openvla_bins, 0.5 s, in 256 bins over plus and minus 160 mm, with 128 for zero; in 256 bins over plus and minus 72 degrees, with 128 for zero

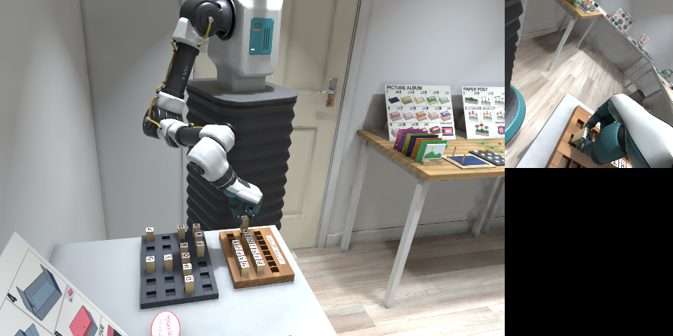R -18 138 967, -3 91 42, 97 -8 24, 3, tips 15 34 124, 16 58 125, 7 45 63, -10 42 56, -22 41 51. Base. Camera 578, 7 -91 -41

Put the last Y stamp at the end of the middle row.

128 136 131 128 130 129 0 128 128 128 128 128 128 128 128 128 128 128 128 128 128 128 128 128 128
